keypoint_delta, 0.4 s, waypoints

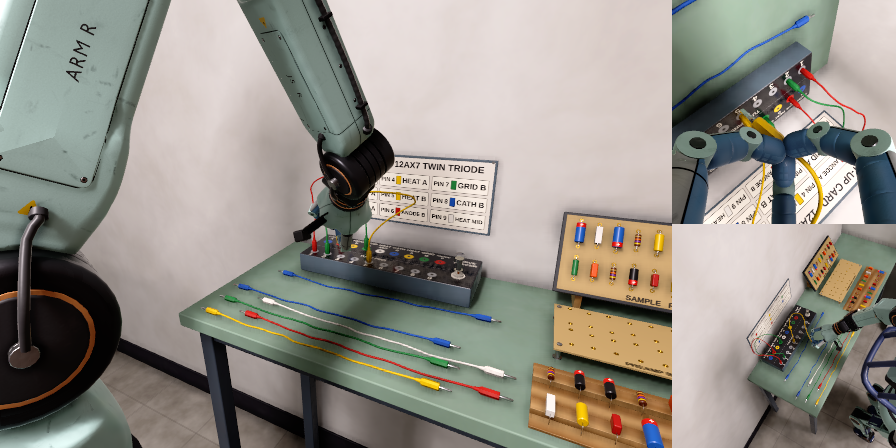R -2 254 685, -11 64 76, -14 -77 62, 0, tips 0 -7 130, 10 3 133, -6 3 133. Base. Camera 428, -1 34 94, 100 3 0

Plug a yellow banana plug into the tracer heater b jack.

R493508583501472524506469520t500506495i485495489m515492488
